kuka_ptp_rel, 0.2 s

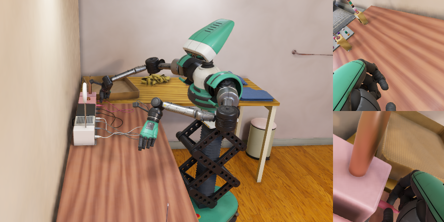R joints 86 60 -94 68 51 -81 123, 561 -560 29, 18 -5 -98, -22 -98 1, 0, tips 17 36 105, 19 56 108, 6 44 64, -10 42 57, -22 41 52. L joints 86 66 -81 115 46 -93 111, 530 315 134, 15 -9 -98, -50 -87 0, 12, tips 17 -28 107, 18 -66 108, 6 -43 74, -10 -41 66, -22 -39 59. Torso joints 218. Base. Camera 950 1600 893, -35 -85 -38, -93 36 7

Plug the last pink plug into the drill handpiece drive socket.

R: PTP_REL {A1 0.46, A2 -0.78, A3 -0.70, A4 -1.12, A5 0.48, A6 0.36, A7 0.73}
R: SET_thumb({thumb_x 0.0, thumb_y 0.6, thumb_z -1.1})
R: SET_index({index_x 0.0, index_y -0.6, index_z -0.9})
R: SET_middle({middle_x 0.0, middle_y 1.0, middle_z -1.2})
R: SET_little({little_x 0.8, little_y 0.2, little_z -1.3})
L: GRIP(12.2)
